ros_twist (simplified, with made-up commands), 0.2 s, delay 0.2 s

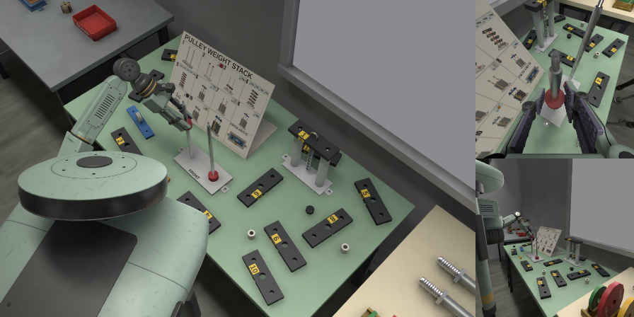R 674 123 225, 5 -67 -74, -100 -8 0, 34. Base. Camera -178 -397 1418, 53 21 -82, 36 -93 -1

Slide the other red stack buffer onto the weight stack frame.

twist: {linear: {x: 0.004, y: 0.001, z: -0.201}, angular: {x: 0.00, y: 0.00, z: 0.00}}
gripper: {position: 0.000}
cmd_vel: {linear: {x: 0.000, y: 0.000}, angular: {z: 0.00}}
